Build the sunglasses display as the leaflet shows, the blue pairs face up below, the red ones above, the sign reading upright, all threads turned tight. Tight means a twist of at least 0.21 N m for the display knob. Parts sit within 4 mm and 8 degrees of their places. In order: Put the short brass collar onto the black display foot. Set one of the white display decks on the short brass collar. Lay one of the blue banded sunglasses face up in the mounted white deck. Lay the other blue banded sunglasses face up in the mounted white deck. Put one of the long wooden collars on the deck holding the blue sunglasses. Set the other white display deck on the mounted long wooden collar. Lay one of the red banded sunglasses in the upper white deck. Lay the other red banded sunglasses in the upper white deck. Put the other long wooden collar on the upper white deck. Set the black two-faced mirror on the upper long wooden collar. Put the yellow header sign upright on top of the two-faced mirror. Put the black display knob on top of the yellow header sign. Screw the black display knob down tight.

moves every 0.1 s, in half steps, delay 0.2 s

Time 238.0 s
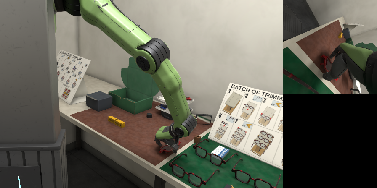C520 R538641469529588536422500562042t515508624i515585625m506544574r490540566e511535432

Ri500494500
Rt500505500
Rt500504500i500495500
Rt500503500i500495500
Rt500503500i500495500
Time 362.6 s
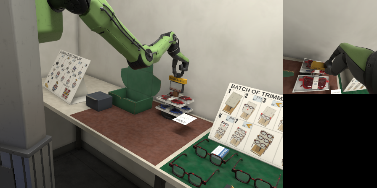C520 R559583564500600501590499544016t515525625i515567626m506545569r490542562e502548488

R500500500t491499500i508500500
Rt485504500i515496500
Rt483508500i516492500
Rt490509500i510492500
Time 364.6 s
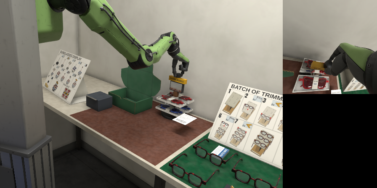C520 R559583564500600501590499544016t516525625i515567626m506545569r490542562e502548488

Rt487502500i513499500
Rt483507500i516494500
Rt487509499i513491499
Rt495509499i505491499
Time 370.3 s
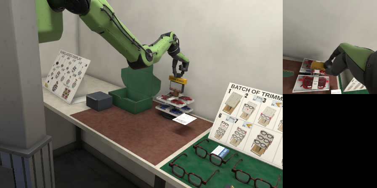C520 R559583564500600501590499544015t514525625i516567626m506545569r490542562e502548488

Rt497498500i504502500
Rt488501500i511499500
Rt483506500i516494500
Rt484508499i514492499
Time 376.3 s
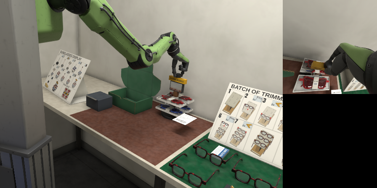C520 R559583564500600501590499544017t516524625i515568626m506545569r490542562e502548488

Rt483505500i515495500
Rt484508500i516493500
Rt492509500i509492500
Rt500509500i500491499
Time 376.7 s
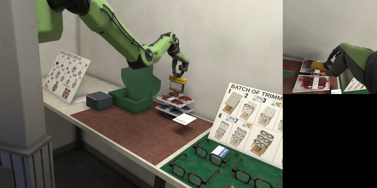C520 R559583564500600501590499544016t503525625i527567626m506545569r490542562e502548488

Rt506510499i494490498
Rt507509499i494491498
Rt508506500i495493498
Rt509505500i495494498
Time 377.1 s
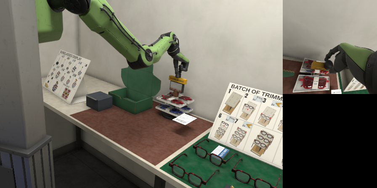C520 R559583564500600501590499544005t499532625i531560626m506545569r490542562e502548488

Rt510505500i494495498
Rt511505499i492495498
Rt512505498i492494497
Rt513506498i492493497
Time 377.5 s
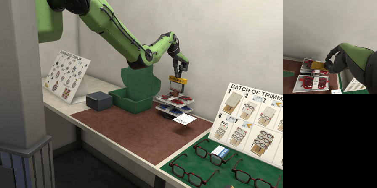C520 R559583564500600501590499544010t503529625i526563626m506545569r490542562e502548488

Rt513508498i493492497
Rt511509498i495491498
Rt509510498
Rt504500500i498501500
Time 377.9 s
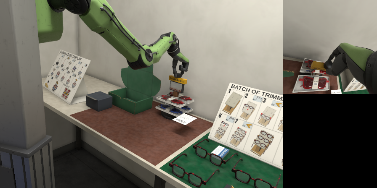C520 R559583564500600501590499544015t512525625i517566626m506545569r490542562e502548488

Rt503497499i499503499
Rt500497499i500503499
Rt493499500i507501500
Rt486503500i514497500
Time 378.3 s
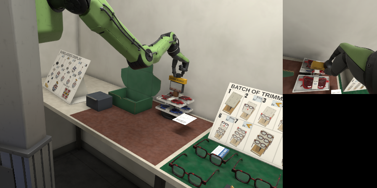C520 R559583564500600501590499544019t516523625i514569626m506545569r490542562e502548488

Rt483507500i516493500
Rt488509500i511492500
Rt496509500i503492500
Rt505510500i497491499
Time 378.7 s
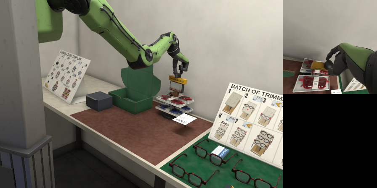C520 R559583564500600501590499544014t500526625i530565626m506545569r490542562e502548488

Rt508510499i494490498
Rt509506500i495493498
Ri495494498
Rt509504499i494494497
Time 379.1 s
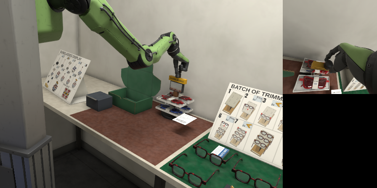C520 R559583564500600501590499544004t499533625i531560626m506545569r490542562e502548488

Rt510505499i493495498
Rt511505498i492495497
Rt512506498i492494497
Rt512507498i493493497
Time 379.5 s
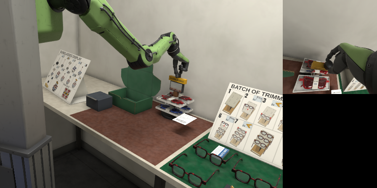C520 R559583564500600501590499544010t504529625i526563626m506545569r490542562e502548488

Rt511508498i494492498
Rt509509498
Rt505500500i498500500
Rt503497500i499503500
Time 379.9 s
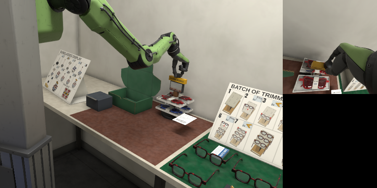C520 R559583564500600501590499544014t514526625i516566626m506545569r490542562e502548488

Rt501496500i499504500
Rt496497500i504503500
Rt488501500i511499500
R500502500t483506500i516494500
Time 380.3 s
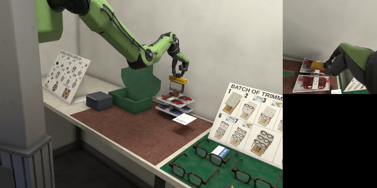C520 R559583564500600501590499544020t516522625i516570626m506545569r490542562e502548488

Rt484508499i514492499
Rt493509499i506492499
Rt502509500i499492499
Rt507510500i494491499
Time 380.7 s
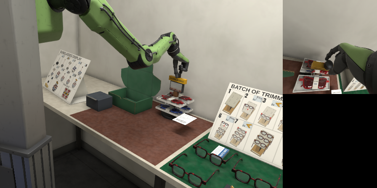C520 R559583564500600501590499544011t498528625i532563626m506545569r490542562e502548488

Rt509506500
Ri495494498
Rt509505500i495494498
Rt509505499i494495497
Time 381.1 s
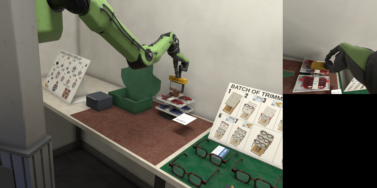C520 R559583564500600501590499544005t500532625i530560626m506545569r490542562e502548488

Rt510505498i493495497
Rt511506498i492495497
Rt512506498i492494498
Rt512508498i494493498
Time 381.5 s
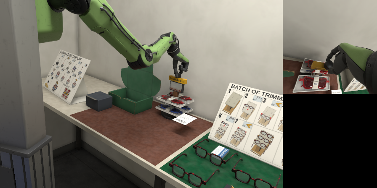C520 R559583564500600501590499544011t506528624i523564626m506545569r490542562e502548488

Rt510509498i496492498
Rt506501500i497500500
Rt504498500i498503500
Rt503496500i499504500
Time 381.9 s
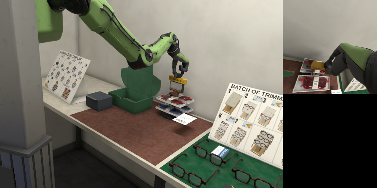C520 R559583564500600501590499544015t514526625i516566626m506545569r490542562e502548488

Rt498497500i501503500
Rt490499500i508501500
Rt484504500i514496500
Rt483508499i516493499
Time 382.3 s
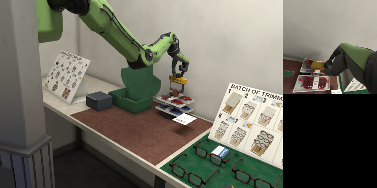C520 R559583564500600501590499544020t516522625i516570626m506545569r490542562e502548488

Rt490509499i510492499
Rt499509499i502492499
Rt505510500i495491499
Rt507509500i494491499
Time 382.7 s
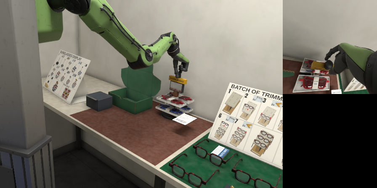C520 R559583564500600501590499544009t498530624i533562625m506545569r490542562e502548488

Rt508506500i495493499
Rt508505500i495494498
Rt509505499
Rt509505499i494495497
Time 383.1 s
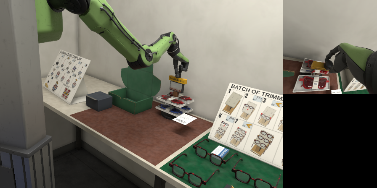C520 R559583564500600501590499544006t500532625i529560626m506545569r490542562e502548488

Rt511505499i494495498
Rt511506499i493495498
Rt511507499i493494498
Rt510508498
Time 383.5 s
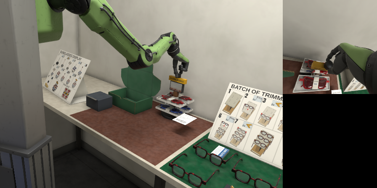C520 R559583564500600501590499544011t504528625i525563626m506545569r490542562e502548488

Rt509509498i496492498
Rt503499499i498501499
Rt502496499i500504499
Rt500497499
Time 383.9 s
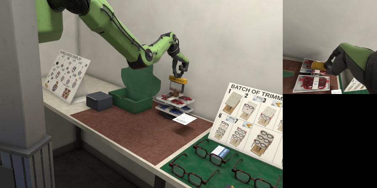C520 R559583564500600501590499544015t511526625i518566626m506545569r490542562e502548488

Rt495499500i506501500
Rt489503500i510498500
Rt487507500i513494500
Rt490508500i509492500
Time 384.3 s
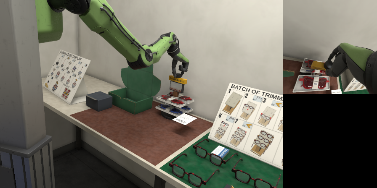C520 R559583564500600501590499544019t509523624i521569626m506545569r490542562e502548488

Rt497508500i503492500
Rt503509500i497491499
Rt507509499i494491498
Rt508506500
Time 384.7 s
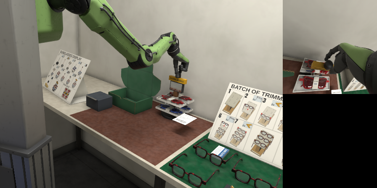C520 R559583564500600501590499544006t498531624i532560626m506545569r490542562e502548488

Ri496494498
hold
Rt507506500i496494498
Rt508506500
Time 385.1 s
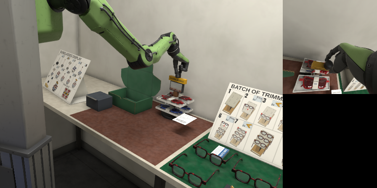C520 R559583564500600501590499544006t500532624i530560626m506545569r490542562e502548488

Ri496494498
Rt508506499i496494498
Rt508506499
Ri496494498
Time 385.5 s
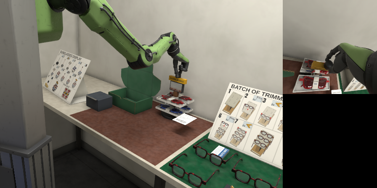C520 R559583564500600501590499544007t501531625i528561626m506545569r490542562e502548488

Rt505508499i497493498
Rt502504500i500497499
Rt498499500i502502500
Rt498497500i502504500
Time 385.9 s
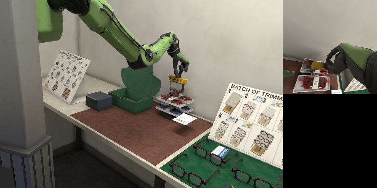C520 R559583564500600501590499544009t502529625i528562626m506545569r490542562e502548488

Rt502496500i499505500
Rt507494500i494505500
Rt512495500i489505500
Rt512496500i489503500
Rt498501500i501499500m500500501r500500501
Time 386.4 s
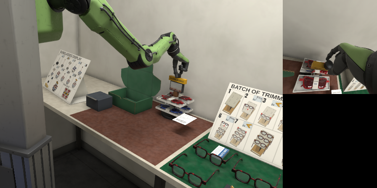C520 R559583564500600501590499544016t504525625i526567626m506545569r490542562e502548488

Rt500501500i500501500m500499504r500499503
Rt502500499i497501499m500499505r500499504
Rt505507499i494497499r500499503
Ri497495500
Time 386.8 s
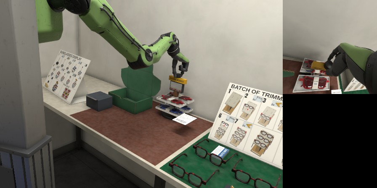C520 R559583564500600501590499544019t510523625i521569626m506544570r490541563e502548488

Rt502500500i499495500
Rt502502500i500498500
Rt502508499i501493498m500500499r500500499
Rt502514497i502488496m500500497r500500497
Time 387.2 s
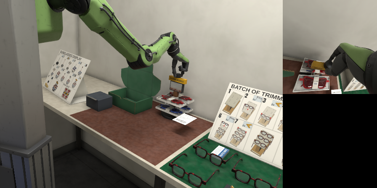C520 R559583564500600501590499544016t514525624i515568626m506544574r490540566e502548488

Rt501516496i502486496
Rm500500497r500500497
Rt501516496i502486496m500500497r500500497
Rm500500497
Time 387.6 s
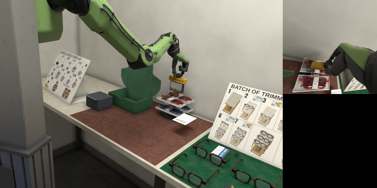C520 R559583564500600501590499544015t515526624i515567625m506544571r490541563e502548488

Rm500500497r500500497
hold
Rm500500497r500501497
hold
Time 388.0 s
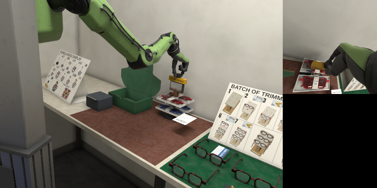C520 R559583564500600501590499544014t514526624i516567625m506544567r490541559e502548488

Rm500500497r500501498
hold
hold
Rt501516496m500501499r500501499
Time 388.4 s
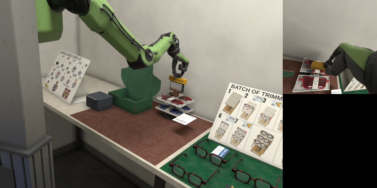C520 R559583564500600501590499544014t514526624i516567625m507544564r490542557e502548488

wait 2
Rt501509498i501491498m500499501r500499501
Rt500497500i500503500m500499503r500499502
Rt499495500i502505500r500499503
Rt493497500i507503500m500500503
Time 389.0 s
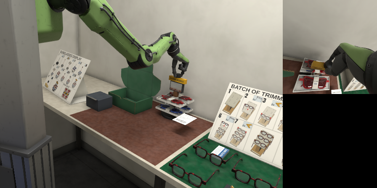C520 R559583564500600501590499544015t514525624i515567625m507544564r490542556e502548488

Rt487502500i513498500m500500502r500500502
Rt484508500i515493500m500500502r500500502
Rt488510500i510491500m500500502
Rt498511500i503490499r500500502
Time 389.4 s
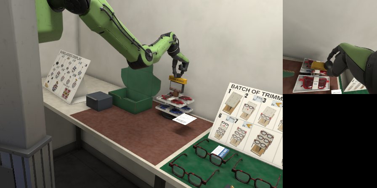C520 R559583564500600501590499544016t501524625i529567625m506544567r490542560e502548488

Rt508513499i495487497
Rt512515499i491486496m500500501
Rt513509500i492489497
Rt514508499i493489496
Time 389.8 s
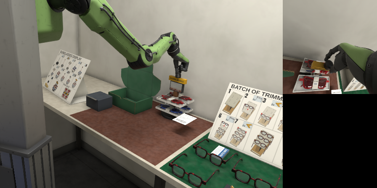C520 R559583564500600501590499544003t499533625i531559625m506544569r490542561e502548488

Ri493489496r500499501
Rt514510498i492489495
Rt515511497i492489495m500500501
Rt515513496i492488494
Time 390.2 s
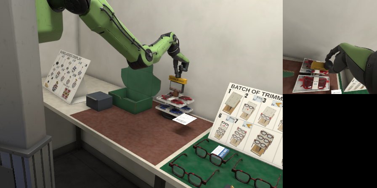C520 R559583564500600501590499544008t502529625i527562626m506544569r490541562e502548488

Rt515514496
Rt513516495i495486495
Rt510517495
Rt503499499i497501500
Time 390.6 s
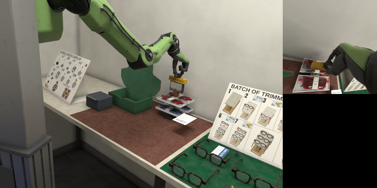C520 R559584564500600501590499544014t513526625i518566625m506544570r490541562e502548488

Rt501496499i498504500
Rt500495500i499505500
Rt496497500i504503500
Rt488501500i511500500
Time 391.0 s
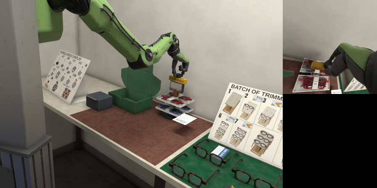C520 R559583564500600501590499544018t516523624i515569625m507544570r490541562e502548488

Rt482506500i516494500
Rt484509500i515492500
Rt493510500i507491500
Rt504513500i498488498
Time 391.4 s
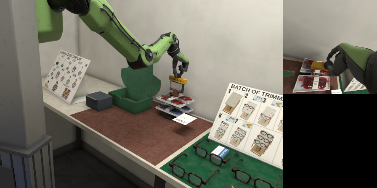C520 R559583564500600501590499544016t501524625i528567625m506544570r490541562e502548488

Rt512515499i492485496
Rt514510500i492489497
R500500500i493490496
Rt513508499i493490496
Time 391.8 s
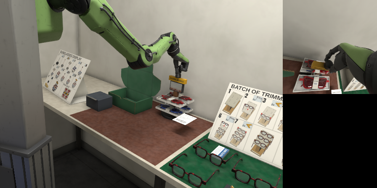C520 R559583564500600501590499544002t499534625i531558625m506544570r490541562e502548488

Rt513510497i493490495
Rt513511497i492490495
Rt513512496i492489495
Rt513513496i493488496
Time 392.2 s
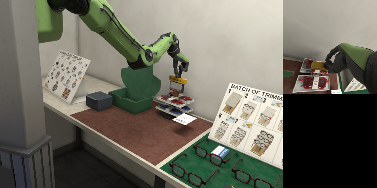C520 R559583564500600501590499544008t504530625i527562625m506544570r490541562e502548488

Rt512515495i494487495
Rt511516495
Rt504499499i496502500
Rt502497499i498504500
